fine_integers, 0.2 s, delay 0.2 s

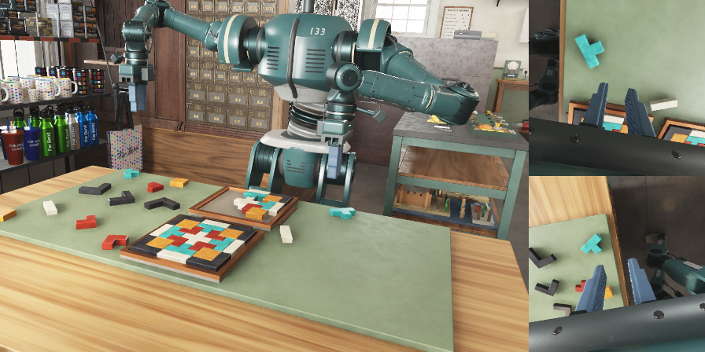R 314 -408 205, 0 1 -100, -100 -7 0, 30. L 434 214 135, 1 0 -100, 100 0 1, 24. Base. Camera 1379 411 403, -89 -34 -29, -37 93 5
31356,-40827,20549,-22908,21373,31,2958,43436,21369,13534,22169,22229,134,2378,0,0,0

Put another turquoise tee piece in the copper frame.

33120,-41942,14656,-17760,25801,10,2958,43265,23859,14414,22208,22257,108,2378,-3,18,-3
